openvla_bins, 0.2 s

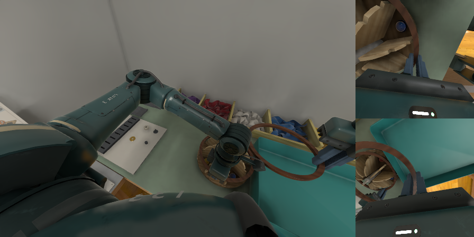R 386 116 315, 0 73 68, 81 40 -43, 10. L 139 201 430, 0 73 69, -57 56 -60, 9. Base. Head 26 43. Camera 1327, 0 -73 -68

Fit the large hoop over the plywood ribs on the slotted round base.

128 128 128 128 128 128 1 128 134 134 128 128 128 0 128 128 128 128 128
